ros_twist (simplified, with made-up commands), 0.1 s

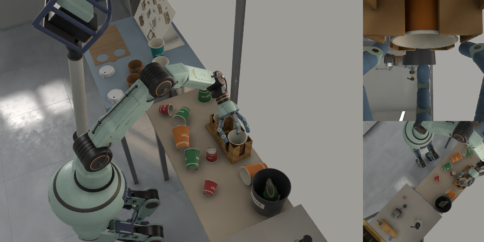R 563 59 154, 26 -81 -53, 90 1 43, 73, tips 0 -64 147, 55 32 146, 5 -3 135. Base. Camera 249 -868 1437, 5 63 -77, 99 -15 -6

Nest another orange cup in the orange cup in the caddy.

twist: {linear: {x: 0.000, y: 0.000, z: 0.000}, angular: {x: 0.00, y: 0.00, z: 0.00}}
gripper: {position: 0.070}
thumb: {thumb_x: 0.000, thumb_y: 0.000, thumb_z: 0.000}
index: {index_x: 0.000, index_y: 0.000, index_z: 0.000}
middle: {middle_x: 0.000, middle_y: 0.000, middle_z: 0.000}
cmd_vel: {linear: {x: 0.000, y: 0.000}, angular: {z: 0.00}}
